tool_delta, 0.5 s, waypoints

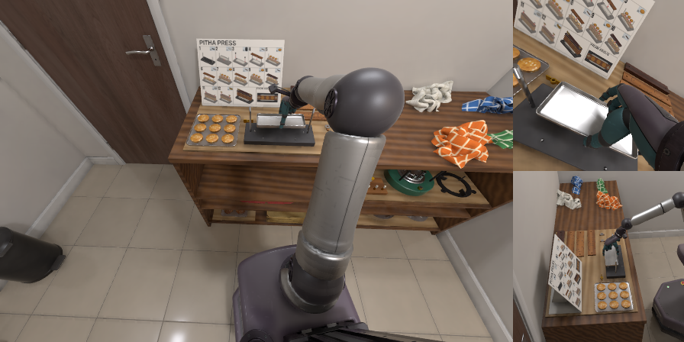R 107 508 672, -21 98 0, 4 0 100, 55, tips 15 -1 125, 15 93 125, 6 45 63, -10 43 56, -22 42 51. Base. Camera 600, 0 80 61, 100 0 0

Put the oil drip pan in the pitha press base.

R498500512500500500485t500512501i500487501m500500500r500500500l501500500
